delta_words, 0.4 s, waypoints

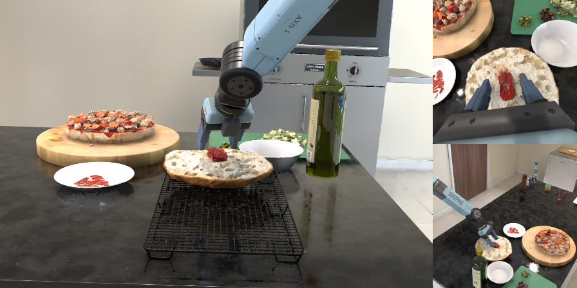R 12 288 1056, -18 78 60, 96 0 28, 62. Camera 1291, 1 27 96, 100 -3 0

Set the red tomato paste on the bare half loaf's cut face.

R right 8 up 57 near 28 tipaway 3 tipleft 1 open 32
